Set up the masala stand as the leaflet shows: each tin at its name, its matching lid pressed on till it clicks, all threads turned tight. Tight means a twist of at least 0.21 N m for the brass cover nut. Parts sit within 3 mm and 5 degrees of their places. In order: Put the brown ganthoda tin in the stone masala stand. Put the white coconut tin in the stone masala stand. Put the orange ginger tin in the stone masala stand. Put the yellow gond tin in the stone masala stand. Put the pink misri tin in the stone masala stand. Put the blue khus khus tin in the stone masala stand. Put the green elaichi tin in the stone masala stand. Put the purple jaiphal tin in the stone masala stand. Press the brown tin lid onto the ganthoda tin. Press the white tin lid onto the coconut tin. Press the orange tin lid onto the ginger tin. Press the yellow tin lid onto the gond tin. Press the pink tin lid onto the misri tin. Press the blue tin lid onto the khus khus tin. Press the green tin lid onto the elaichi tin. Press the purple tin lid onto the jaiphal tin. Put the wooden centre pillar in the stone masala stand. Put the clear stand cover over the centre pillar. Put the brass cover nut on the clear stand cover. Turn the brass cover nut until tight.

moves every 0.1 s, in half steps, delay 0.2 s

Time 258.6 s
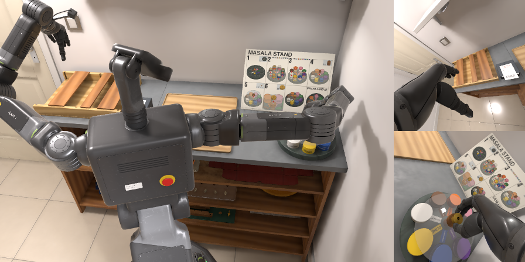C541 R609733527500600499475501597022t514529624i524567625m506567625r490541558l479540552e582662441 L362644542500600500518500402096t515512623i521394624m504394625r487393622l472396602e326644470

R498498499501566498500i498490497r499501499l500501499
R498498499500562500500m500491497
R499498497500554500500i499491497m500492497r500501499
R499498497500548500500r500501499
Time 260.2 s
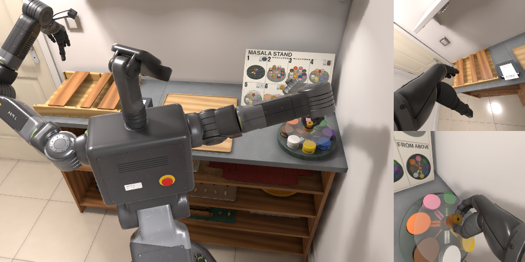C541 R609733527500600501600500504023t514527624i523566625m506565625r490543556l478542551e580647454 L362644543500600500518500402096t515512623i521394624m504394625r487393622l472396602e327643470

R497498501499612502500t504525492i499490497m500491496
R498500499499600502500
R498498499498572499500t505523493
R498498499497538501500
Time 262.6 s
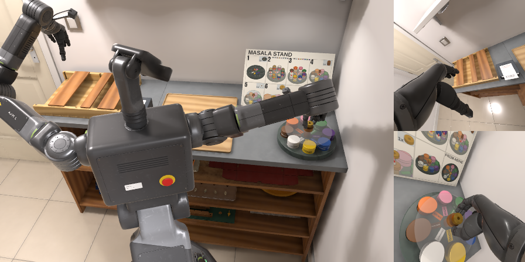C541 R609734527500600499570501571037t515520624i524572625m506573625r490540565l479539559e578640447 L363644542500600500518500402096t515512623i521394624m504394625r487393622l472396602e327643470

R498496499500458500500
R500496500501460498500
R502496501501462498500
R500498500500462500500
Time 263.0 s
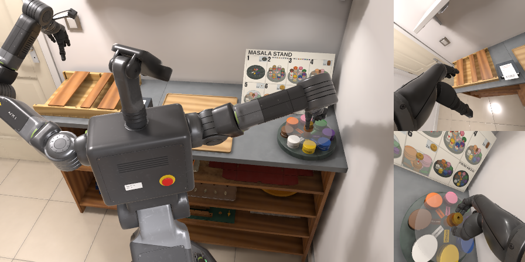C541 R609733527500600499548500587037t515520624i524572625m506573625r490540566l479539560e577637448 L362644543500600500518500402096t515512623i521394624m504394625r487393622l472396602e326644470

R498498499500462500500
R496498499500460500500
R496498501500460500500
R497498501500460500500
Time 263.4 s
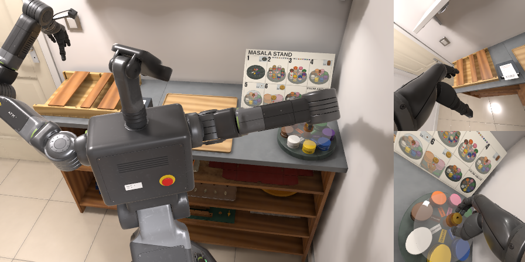C541 R609733527500600500526500597037t515520624i524572625m506573625r490540566l479539560e580647440 L363644542500600500518500402096t515512623i521394624m504394625r487393622l472396602e327644470

R499498502498446499500
R500498500498428499500
R497498501500412500500
R500498500500396500500
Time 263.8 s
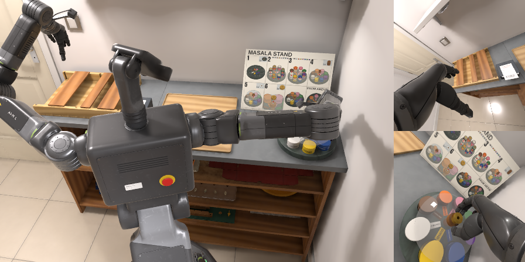C541 R609734527500600499498501600037t515520624i524572625m506573625r490540566l479539560e581655438 L362644542500600500518500402096t515512623i521394624m504394625r487393622l472396602e326644470

R499498502500382500500
R499496504500386500500
R497496503500404500500
R497498501500442500500
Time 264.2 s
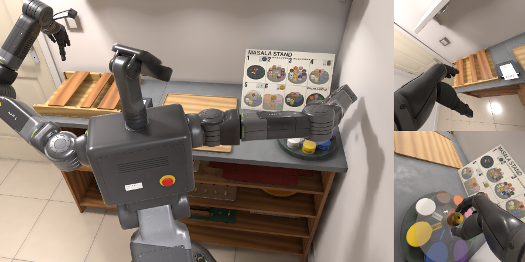C541 R610734527500600500435500576037t515520624i524572625m506573625r490540566l479539560e583666449 L363644542500600500518501402096t515512623i521394624m504394625r487393622l472396602e326644470

hold
R498500495498494499500
R498498495
hold
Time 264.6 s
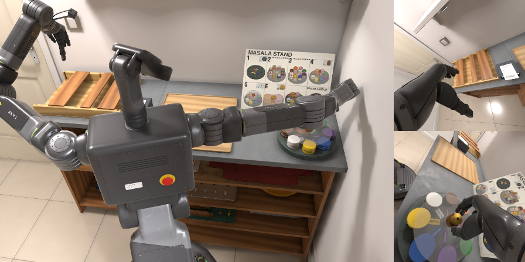C541 R609733527499600501413499550037t515520624i524572625m506573625r490540566l479539560e581668465 L362644543500600500518500402096t515512623i521394624m504394625r487393622l472396602e326644470

hold
hold
hold
R497498501
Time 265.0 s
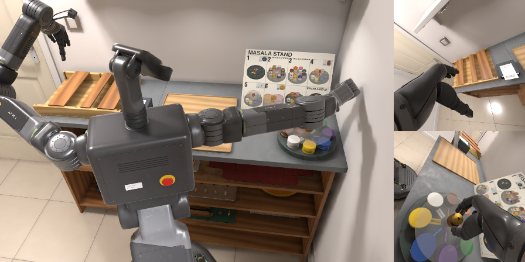C541 R609733527500600500413500549037t515520624i524572625m506573625r490540566l479539560e581668465 L363644543500600500518500402096t515512623i521394624m504394625r487393622l472396602e326644470

hold
R498500499
hold
R498498499
hold
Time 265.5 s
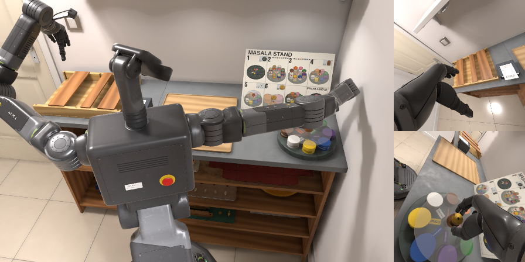C541 R609734527500600500413500549037t515520624i524572625m506573625r490540566l479539560e581669466 L363644543500600500518500402096t515512623i521394624m504394625r487393622l472396602e326644470

Rt500505500i500495500m500495500
hold
Rt500505500i500495500m500495500
Rt500504500m500499500
Rt500504500i499500500
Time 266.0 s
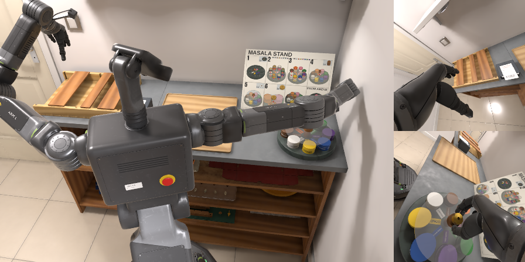C541 R609734527500600500413500549030t515524624i524569625m506569625r490540566l479539560e581669466 L363644543500600500518500402096t515512623i521394624m504394625r487393622l472396602e326644470

Rt500499500i500499500m500499500
Rt501509498i499493499m500493498r500500499l500500499
Rt502520494i499487497m499488496r500500497l501500497
Rt503528490i498485495m499485494
Rt502525491i498487496m499487495r500500497l501501497
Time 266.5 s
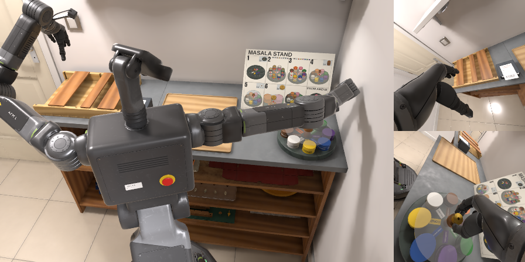C541 R609734527500600500413500549024t515528624i524566626m506567625r490540565l479539558e581669466 L362644543500600500518500402096t515512623i521394624m504394625r487393622l472396602e326644470

R498498499501512498500t502524492i498487496m500487495r500500497l501500497
R498496499501532498500t502522493i498488497l500500498
R498496499500562500500t502523492r500500497l500500498
R499498497500590500500t502521493i498489497m500488496l500500498
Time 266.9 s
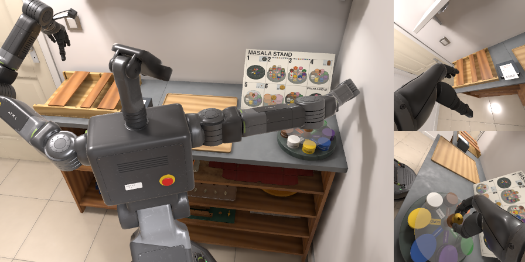C541 R609734527500600500415500553023t515529624i524566625m506567625r490540561l479539555e581668465 L362644543500600500518500402096t515512623i521394624m504394625r487393622l472396602e326644470

R497498497500608500500t502519494i498490497m499490496r500501497l500501498
R497498497501612498500t501517495m499490497l500501498
R499498497501604498500t502515496i499491498m499491497
R498498499501588498500i499492498r499501499l500501499
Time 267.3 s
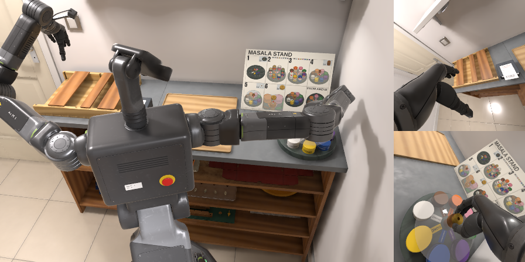C541 R609734527500600499458501591023t515529624i524566626m506567625r490541558l479540553e583665447 L363644542500600500518500402096t515512623i521394624m504394625r487393622l472396602e326644470

R498498499502572501500t502514496
R498498499500564500500t501514496m500492497r500501499l500501499
R499498497500558500500r500501499
R498498499501550498500
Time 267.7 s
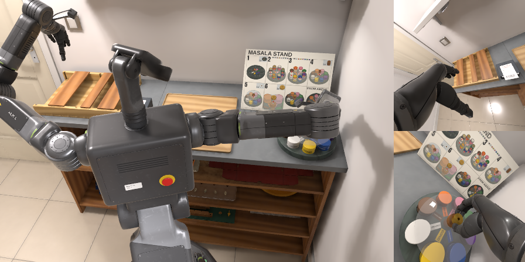C541 R609734527500600500513500599023t515528624i524566626m506567625r490542557l478541551e581655438 L363644543500600500518500402096t515512623i521394624m504394625r487393622l472396602e327644470

R498498499500544500500r500501499e481428550
R496498499500540500500e484448541
R496498499499538502500
R498498499500540500500e503508497
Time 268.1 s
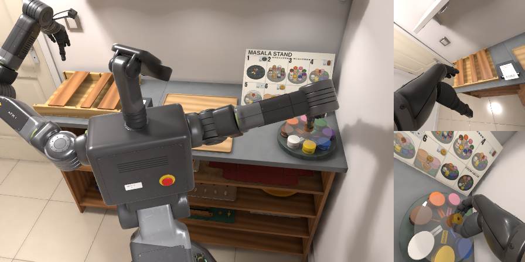C541 R609734527500600500544500590023t515528624i524566626m506567625r490543556l478542551e578640445 L362644543500600500518500402096t515512623i521394624m504394625r487393622l472396602e327644470

R498498499500550500500e512534483
R498498499500572500500
R498498499500594500500
R497498501500612500500
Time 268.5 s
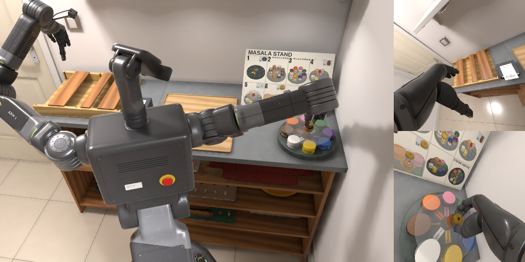C541 R609734527499600500572500569023t515528624i524566626m506567625r490543556l478542551e579642446 L363644543500600500518500402096t515512623i521394624m504394625r487393622l472396602e327643470

R497498501498616499500t501515496i498491497m500491497
R497498501498618499500
R497498501498620499500
R498498499500620500500t502516495
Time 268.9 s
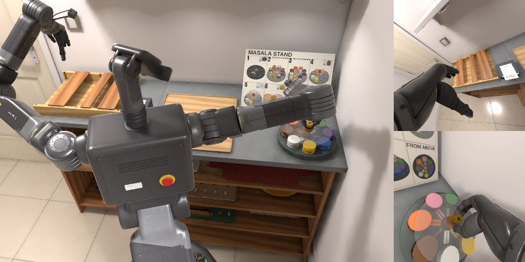C541 R609734528500600500600500502023t514528624i524566625m506567625r490543556l478542551e581652455 L363644543500600500518500402096t515512623i521394624m504394625r487393622l472396602e326644470

R498498499500616500500
R498498499499604502500t503517495
R496498499497582501500t503518495m500491497
R496498499499550502500t504519495i499491498m500490497
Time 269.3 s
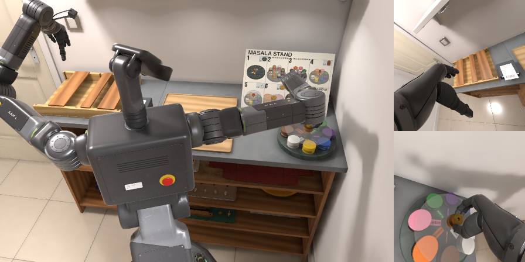C541 R609734528500600501580500440023t514528624i524565625m506567625r490543556l478542551e581663465 L363644543500600500518500402096t515512623i521394624m504394625r487393622l472396602e326644470

R496498499500520500500t503519494
R496498499500504500500
R498498499t502517495m499490496
hold
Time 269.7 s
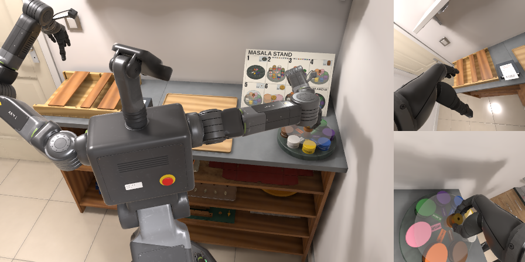C541 R609734528500600500558500419023t515528624i524566626m507567626r490543556l478542551e579671473 L363644543500600500518500402096t515512623i521394624m504394625r487393622l472396602e326644470

Rt502515496i498492498m499491497
R498498499500498500500t501507498i499496499m500496499
R498498499500494500500t500499500i501500500m501500500
R498498499500490500500i500501500m501501500
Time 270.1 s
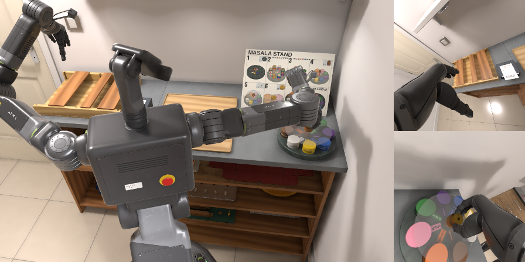C541 R609734528500600500558500419024t515528624i524566626m506567626r490543556l478542551e579671473 L363644543500600500518500402096t515512623i521394624m504394625r487393622l472396602e326644470

R498498499500488500500t500499500i500502500m500502500
R498498499500476500500t500498500i500502500m500502500
R498498499501458498500t500497500i500503500m500503500
R499496497501428498500t500495500i500505500m500504500r500499502l500499501
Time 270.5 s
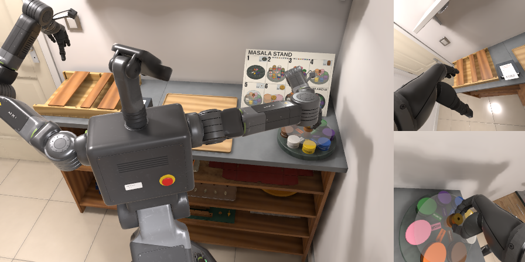C541 R609734528500600500565500424028t515526624i524569626m507569626r490543556l478542551e579670472 L363644543500600500518500402096t515512623i521394624m504394625r487393622l472396602e326644470

R499496497502398501500r500498506l501498505e513434426
R498496495500378500500r500499505l500499504
R495496496500370500500r500499503l501499506
R497496497500368500500r500498504
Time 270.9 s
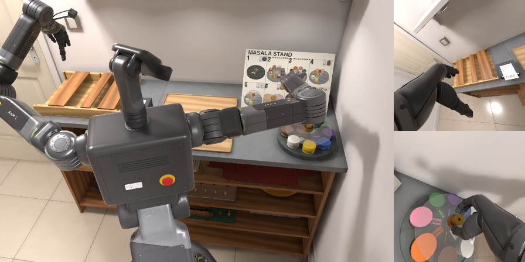C541 R609734528500600500593500464037t515522624i524573626m507573626r490541560l478540554e581662464 L362644543500600500518500402096t515512623i521394624m504394625r487393622l472396602e326644470

R499496497501368503500i499499499l501499504
R499496497502388501500l500500502
R499496497503416499500r500500502l500500501
R497496501502440501500m499499499r500501501
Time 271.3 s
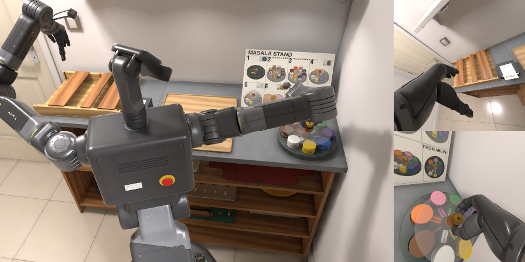C541 R609734527500600499584501554037t515521624i524572625m507573626r490539564l479539559e580645446 L363644542500600500518500402096t515512623i521394624m504394625r487393622l472396602e327644470

R501496503500448500500r500501501
R500496500500450500500e492474510
R501496498500452500500
R502496501502456501500e505516487
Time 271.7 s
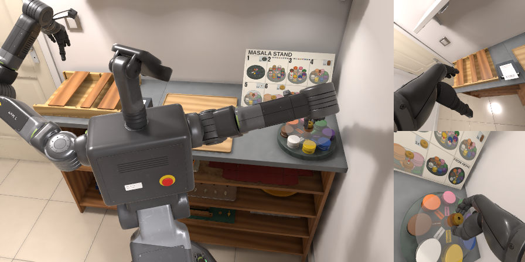C541 R608734527500600499561501579036t515521624i523572625m506572625r490540566l479539559e579642445 L363644543500600500518500402096t515512623i521394624m504394625r487393622l472396602e327644470

R502496501501458498500
R497498501500456500500
R498498499500456500500
R497498501500454500500
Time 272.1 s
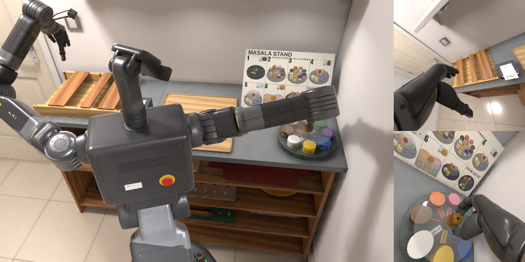C541 R609734527500600500533500595036t515521624i523572625m506572625r490540566l479539559e579646441 L363644543500600500518500402096t515512623i521394624m504394625r487393622l472396602e327644471

R498498499500450500500
R496498499500434500500
R497498501500420500500
R497498501500404500500
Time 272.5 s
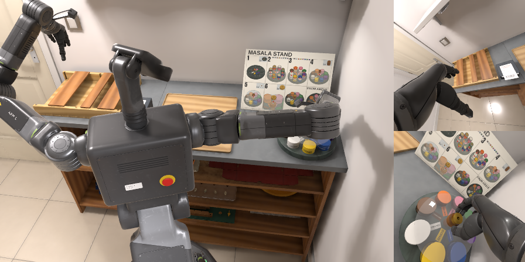C541 R609734527500600500506500600036t515521624i523572625m506572625r490540566l479539559e581655438 L363644542500600500518500402096t515512623i521394624m504394625r487393622l472396602e327644470

R499498502501388498500
R499498502501382498500
R499496504500394500500
R497496503500420500500
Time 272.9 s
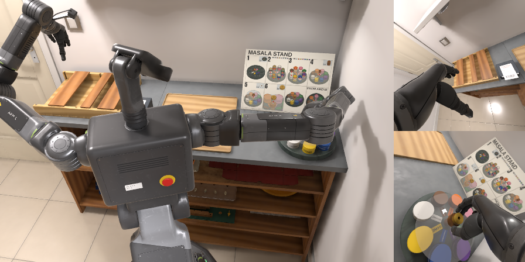C541 R609734527500600500436500577036t515521624i523572625m506572625r490540566l479539559e583667451 L363644542500600500518500402096t515512623i521394624m504394625r487393622l472396602e326644470

R497496501498456499500
hold
hold
R498500495500500500500
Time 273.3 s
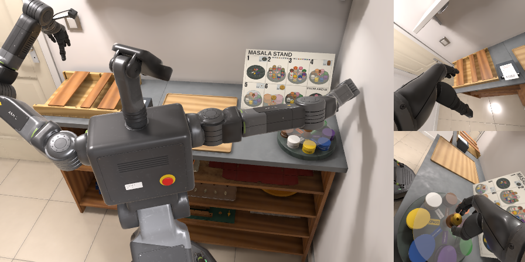C541 R609734528500600501413499550036t515521624i523572625m506572625r490540566l479539559e581669464 L362644543500600500518500402096t515512623i521394624m504394625r487393622l472396602e326644470

hold
R498498499
hold
hold
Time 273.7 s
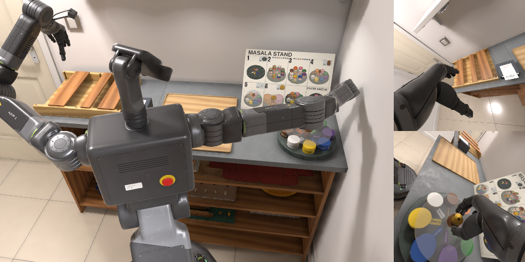C541 R609734527500600500413499549036t515521624i523572625m506572625r490540566l479539559e581669465 L363644543500600500518500402096t515512623i521394624m504394625r487393622l472396602e326644470

Rt500501500m500499500
Rt500504500i500494500m500496500
Ri500491500
Rt500504500i500497500m500496500
Rt500504500i500502500m500496500
